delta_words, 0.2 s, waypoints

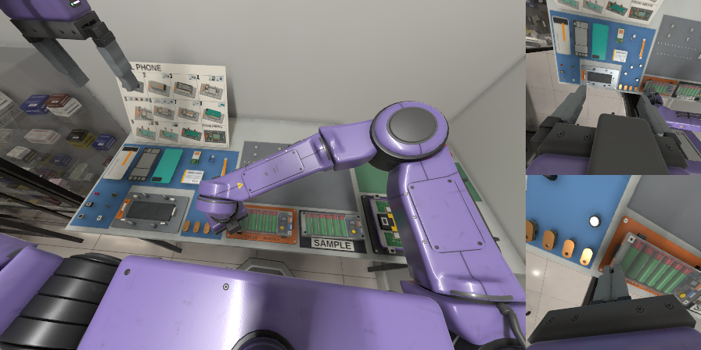R -92 536 152, 0 100 0, 85 0 53, 5. L -300 184 327, 0 100 0, 99 0 -12, 94. Base. Head 7 58. Camera 1382, 0 85 53, 100 0 0

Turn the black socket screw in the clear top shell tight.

R right 0 cw 35 close 5 L right 0 B500500500
